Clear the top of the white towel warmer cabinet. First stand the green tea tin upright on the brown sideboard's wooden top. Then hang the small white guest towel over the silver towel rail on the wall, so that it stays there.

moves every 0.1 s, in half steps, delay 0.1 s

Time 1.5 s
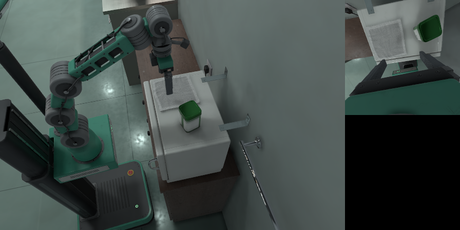C554 R483676418500600500526500403110e401646397

hold
R501502492500498498500
R503504482501496494500
R507506467502492488500
R509506453503490482500
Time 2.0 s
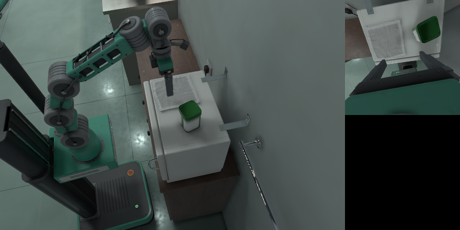C554 R484677414504600501529500404110e398645395

R513510441502486476500
R515510433498484471500
R515510431495484469500
R517510432495486469500
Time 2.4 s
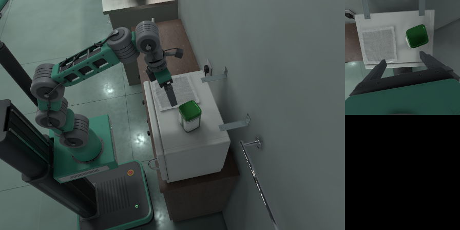C554 R487679402522598502538493408110e385644392

R515508433493486468500
R515506433491488470500
R512506439488490474500
R510506447487492478500
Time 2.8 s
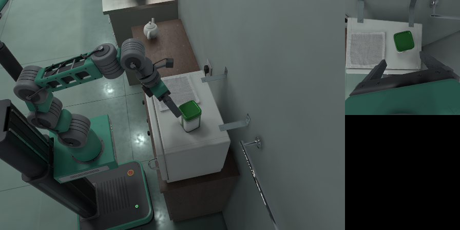C554 R490681389541591500544480412110e373645392

R508504461489494482500
R506502475492496487500
R502502486
R501500492498500498500
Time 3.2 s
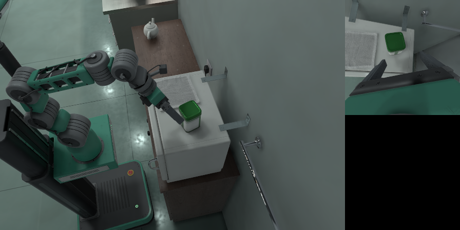C554 R491682383550587496544471415110e368646393

hold
hold
hold
hold
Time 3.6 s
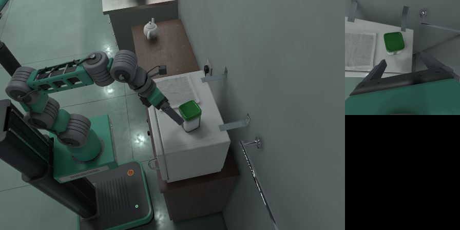C554 R492681383550587496544471415110e368646393

hold
R504506503503504496500
R509512506506506491500
R513520508512508486500
R517524509519506483500
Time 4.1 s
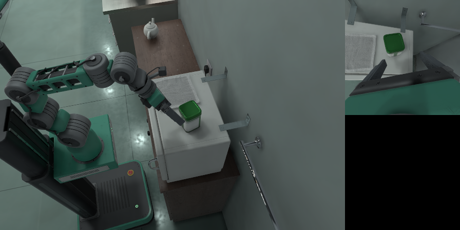C554 R493684384554584497539472413110e366647393

R518526513527502482500
R516524517533496485500
R513524518537490486500
R515526519536486488500
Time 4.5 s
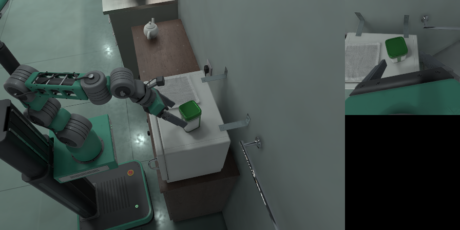C554 R496689387563576515538486409110e366648397

R519530519534486487500
R523536520532486487500
R529548521525490486500
R535554520514494486500
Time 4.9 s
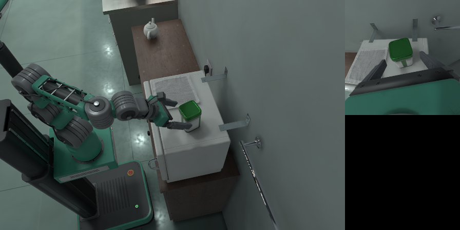C554 R501696391567565535545502411110e373647396

R537560522506496487500
R537558520502498488500
R530548513501500492500
R521532509499502494500
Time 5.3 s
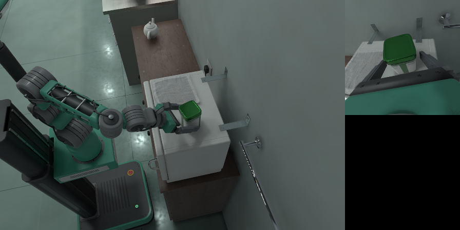C554 R509708395572558539547501412110e377648394

R510516504
R504504503
hold
R500500500500500500460
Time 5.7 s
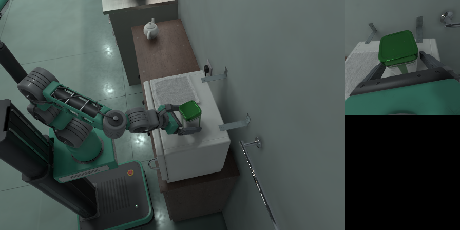C554 R510709396572558538546500411110e378648393

R498500500500500500460
R500500500500500500460
hold
R500500500500500500460
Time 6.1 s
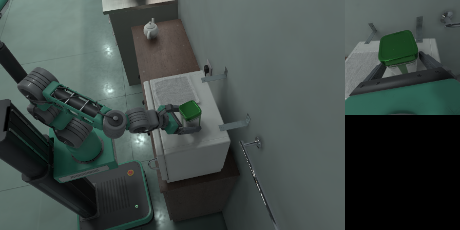C554 R510709396573557538546500411096e378648393

R500500500500500500460
R500500500500500500460
R500500500500500500460
R500500500500500500460
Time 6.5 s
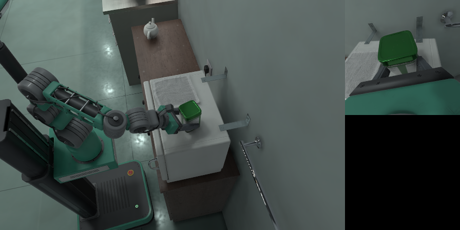C554 R510709396573557538546500411070e378648394

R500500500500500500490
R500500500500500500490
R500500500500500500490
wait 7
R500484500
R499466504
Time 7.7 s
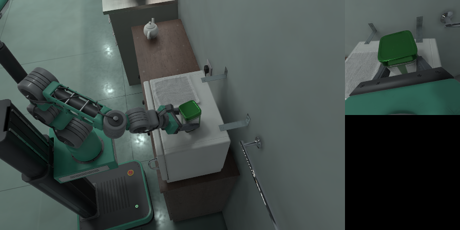C554 R510709396572558538546500411070e378648394

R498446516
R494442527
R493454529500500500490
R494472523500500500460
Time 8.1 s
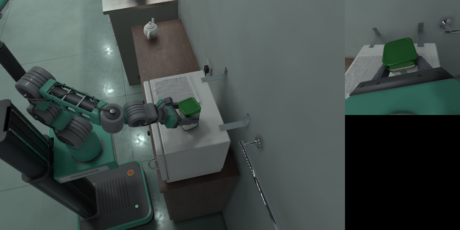C554 R509699399573557538546500411072e374648395

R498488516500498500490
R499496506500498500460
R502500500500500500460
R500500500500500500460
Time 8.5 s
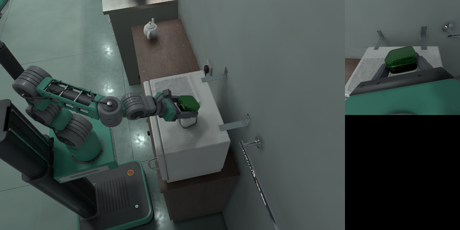C554 R508697402572558538547500412074e373648395

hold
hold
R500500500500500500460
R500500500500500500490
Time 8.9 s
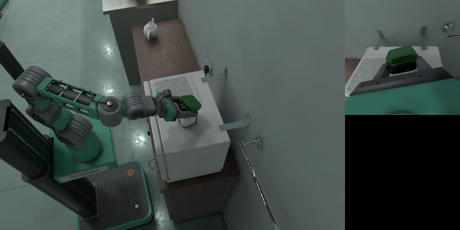C554 R508697402572557538547500412070e373648395

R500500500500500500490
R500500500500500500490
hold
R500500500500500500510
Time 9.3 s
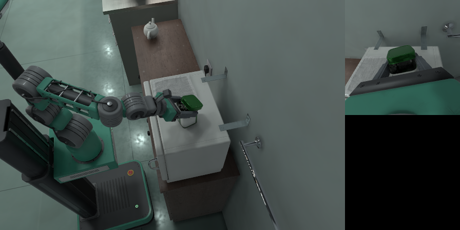C554 R508697402572557538547500412070e373648395

R500500500500500500504
hold
R500504500
R500508500
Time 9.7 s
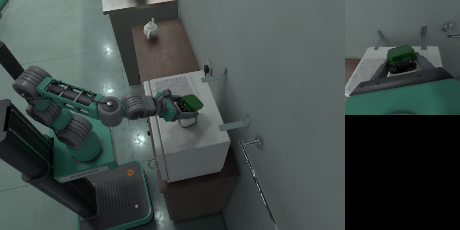C554 R508697402572557538547500412075e373648395

R500512500
R500512500
R500510500
R500510500500500500526
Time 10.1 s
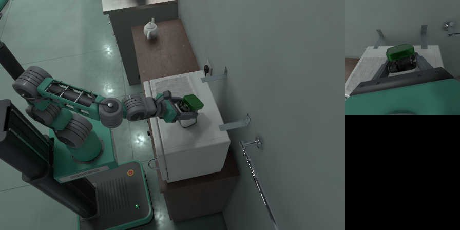C554 R508699402572557538547500412074e373648395

hold
hold
hold
hold
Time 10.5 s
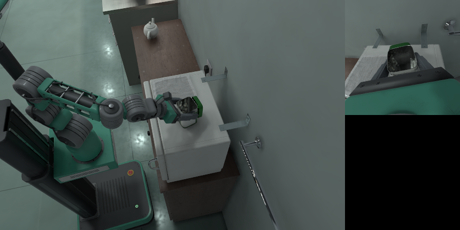C554 R508700402572557538547500412089e373648395

hold
hold
hold
R502500500
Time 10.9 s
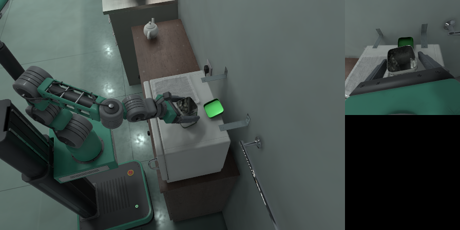C554 R508700402572557538547500412100e373648395

R504498501497500504500
R504496501494500509500
R506492503492500515500
R507490505491500519500
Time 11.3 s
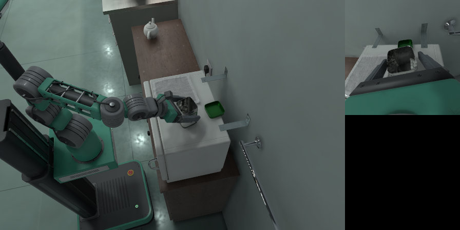C554 R509700402569563536547500412100e375647394

R511490506488500522500
R510490504488500524500
R510490504489502520500
R508490503491502517500
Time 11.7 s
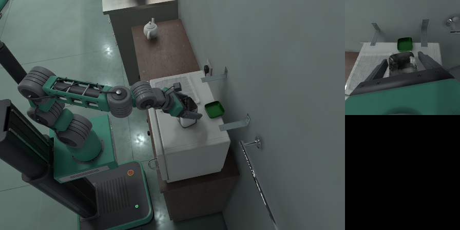C554 R511697403558575531547500412100e382646392

R504494503494500511500
R504496501497500508500
R502500502497500504500
hold
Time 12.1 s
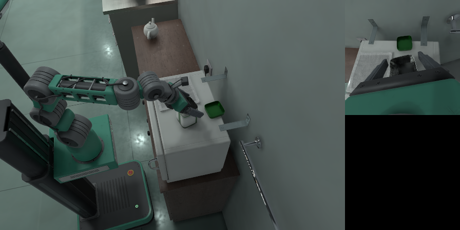C554 R512697403554580528546500411100e386646391

hold
hold
hold
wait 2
R504486501499504504500
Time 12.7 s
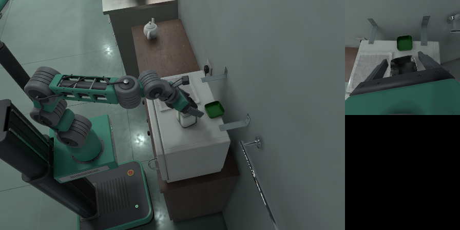C554 R512696403553580528546500411100e385646391

R508470501497512506500
R516452502495520507500
R519442505496526510500
R521444509500532512500
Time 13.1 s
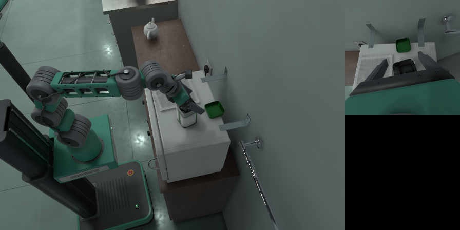C554 R514688404552583519535500406100e389645391

R520456513504536513500
R516464517509538509500
R516470515511540508500
R515478510513538506500
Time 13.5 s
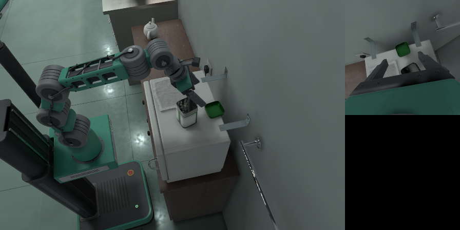C554 R518680407549586510509507401100e395645392

R513484508513538506500
R511490506515536504500
R509492506515536504500
R510494502517536505500
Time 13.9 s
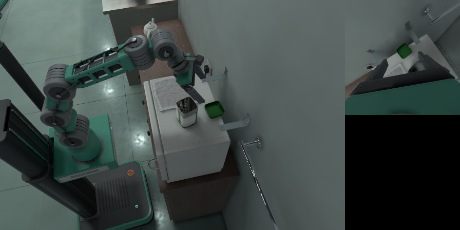C554 R520677408548587507482517403100e399645394

R510496504518536503500
R510498502518536503500
R510500502518534503500
R510500502518534503500
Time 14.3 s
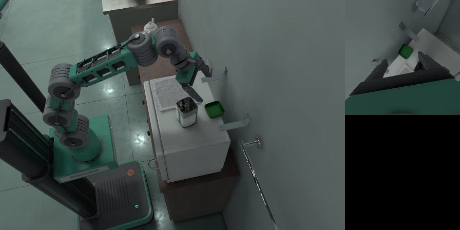C554 R522677409547588506456529415100e402646394

R510498502518536503500
R508498501520536503500
R510500502520536503500
R508502499518534503500
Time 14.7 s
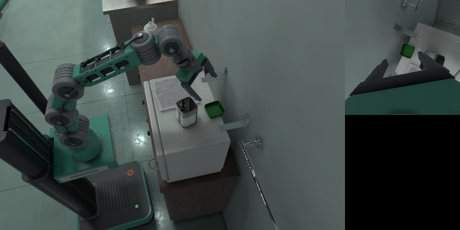C554 R524677409547588506438537431100e405647395

R508502501518534503500
R508500501518534503500
R508500499520536503500
R508504501518536503500
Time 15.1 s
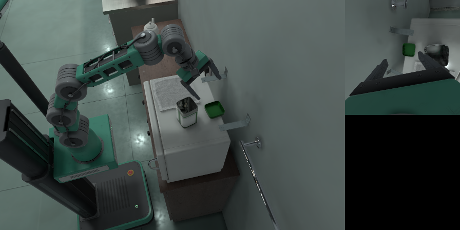C554 R526677409546589506421544458100e407647395

R508504501518536503500
R508504501518536503500
R508504499519536505500
R508506501517536505500
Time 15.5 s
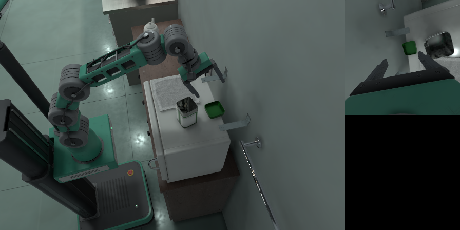C554 R527678409545589505413545481100e410648395

R506506501517536505500
R506508503518536503500
R506508499518536503500
R506510499517536505500
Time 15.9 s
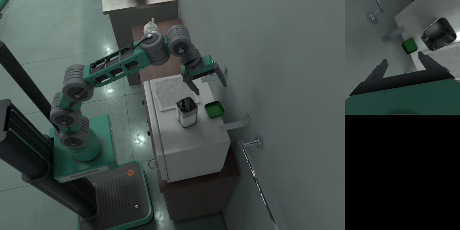C554 R528679410544590505410543510100e412649395

R506512501515534504500
R504514501515536504500
R504514501517536505500
R504514501517536507500
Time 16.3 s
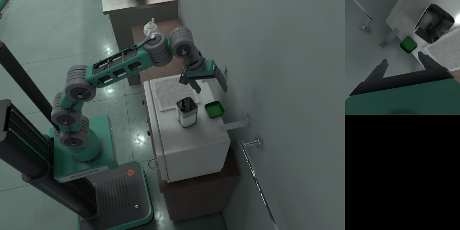C554 R529682410542591505415537537100e414650396

R506516499515536506500
R504518501515536506500
R502520502515538506500
R502520498515538508500
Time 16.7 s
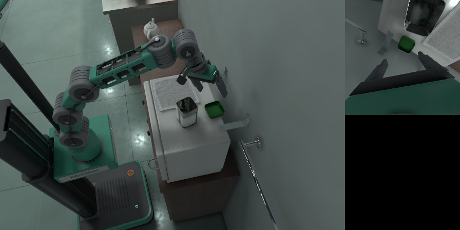C554 R530686410538592505426528562100e416651396

R504524501513536508500
R506530501513536510500
R504536501512536512500
R504546499510536514500
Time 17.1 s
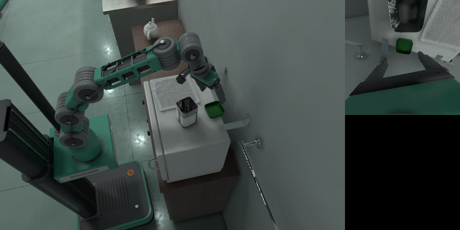C554 R531691410533594504444516581100e420653396

R504550499510534516500
R502548502508530515500
R502542500506528513500
R502532500503520509500
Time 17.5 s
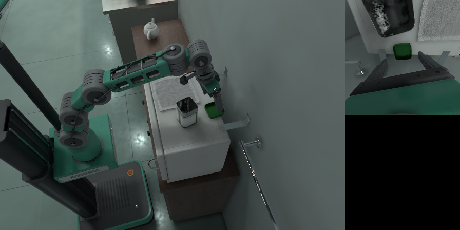C554 R532701410523597503462506592100e426657397

R500520500501514506500
R500510500501506504500
hold
hold
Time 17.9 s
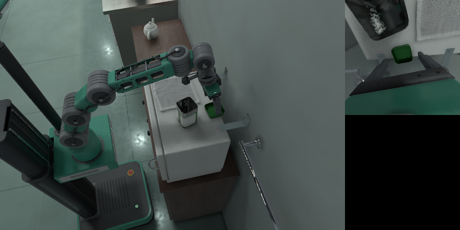C554 R532704410520598502468505594100e428659398

hold
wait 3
R502514500
R506530501
R510542502
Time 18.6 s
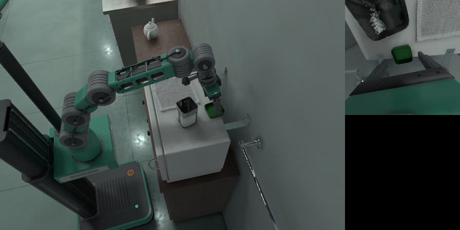C554 R532707410520598502467505594100e428659398

R510546502
R510540502
R506530499
R502516498
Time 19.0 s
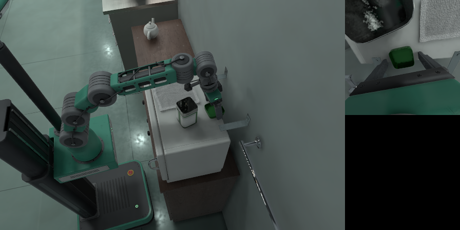C554 R534715410520598502467504594100e429660398

R502506500
hold
R500500500500500500460
R500500500500500500460
R500500500500500500460
